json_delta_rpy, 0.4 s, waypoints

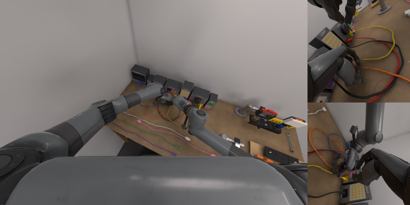R 492 -156 964, 64 -13 -76, 57 74 36, 5, tips 20 27 123, 25 56 116, 6 41 90, -12 33 68. L 541 -109 833, -3 -5 -100, -9 99 -5, 5, tips 18 -31 107, 25 -62 109, 6 -44 75, -13 -41 67. Base. Head 0 58. Camera 119 0 1548, 53 0 -85, 0 -100 0

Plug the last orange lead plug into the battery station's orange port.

{"right": {"position": {"x": 0.0, "y": 0.1, "z": 0.0}, "grip": 0.06, "thumb": {"thumb_x": 0.2, "thumb_y": -0.9, "thumb_z": 0.2}, "index": {"index_x": -0.1, "index_y": 0.2, "index_z": 0.1}, "middle": {"middle_x": 0.0, "middle_y": 0.1, "middle_z": 0.2}, "ring": {"ring_x": -0.1, "ring_y": 0.3, "ring_z": -0.5}}, "left": {"position": {"x": 0.0, "y": -2.4, "z": -9.4}, "thumb": {"thumb_x": -0.1, "thumb_y": 0.1, "thumb_z": -0.1}, "index": {"index_x": -0.1, "index_y": 0.5, "index_z": 0.5}, "middle": {"middle_x": 0.0, "middle_y": 0.0, "middle_z": 0.8}, "ring": {"ring_x": 0.1, "ring_y": -0.2, "ring_z": 0.1}}}
